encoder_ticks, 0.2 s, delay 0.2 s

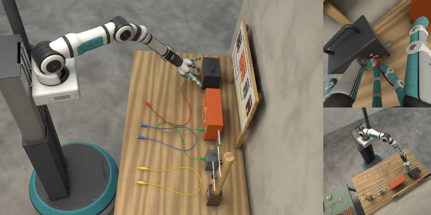R joints -19 82 59 -100 26 -55, 848 159 80, 73 -21 -65, -63 18 -76, 12, tips 0 -12 146, 109 -35 133, 9 12 148, -9 12 148, -112 -36 130. Torso joints 874. Base. Camera 228 -1169 1600, 18 59 -79, 97 -24 5
1831,2976,2725,915,2344,1423,12,0,-12,146,109,-35,133,9,12,148,-9,12,148,-112,-36,130,874,0,0,2048

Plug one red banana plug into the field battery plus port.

1829,2979,2732,881,2355,1461,13,0,-18,147,113,-37,129,9,11,143,-9,11,144,-112,-37,129,874,0,0,2048
